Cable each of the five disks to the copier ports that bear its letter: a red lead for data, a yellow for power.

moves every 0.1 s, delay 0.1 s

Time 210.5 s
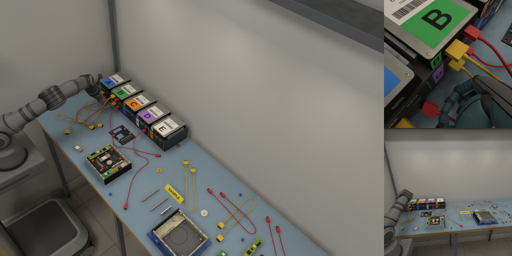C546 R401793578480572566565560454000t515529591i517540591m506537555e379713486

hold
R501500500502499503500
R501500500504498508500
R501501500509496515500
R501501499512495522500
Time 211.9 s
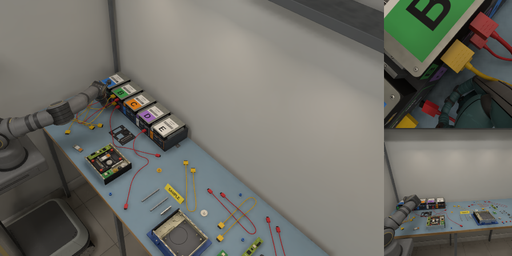C546 R401793579457550575545584470000t515529591i517540591m506537555e387724477

R500497500489499490500
R499496500484499485500
R499495501480499480500
R499494501478500477500
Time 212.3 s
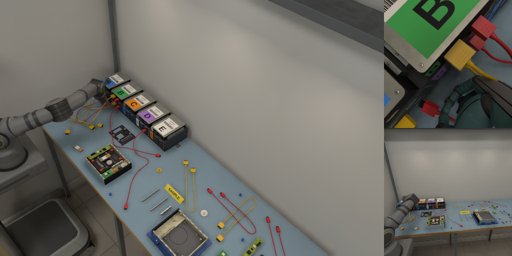C546 R401793578460559570551578464000t515529591i517540591m506537555e385721480

R499493501477500475500
R499493501476500474500
R499493501477500474500
R499494501477500473500t500506497
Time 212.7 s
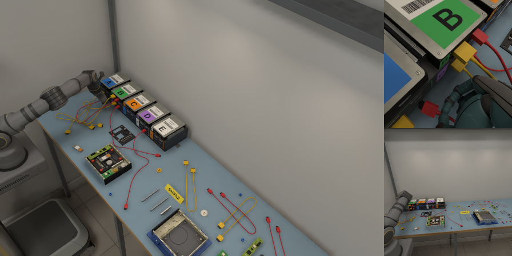C546 R401792578476581554567554449000t515529591i517540591m506537555e377716491

R498495501478501472500
R498495501480501472500
R497496502483501476500i500494496m500500499
R498496501487501481500t500507497
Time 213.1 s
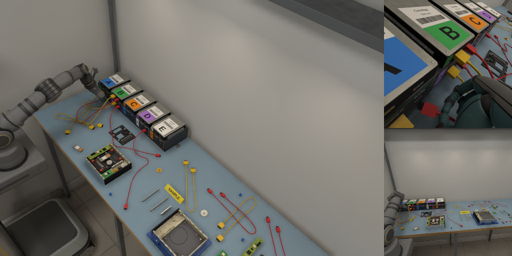C546 R401791578501594533577520440000t515529591i517540591m506537555e368717502

R499498501492501488500t500505498i500495497
hold
R500499499498500497500m500500501
hold
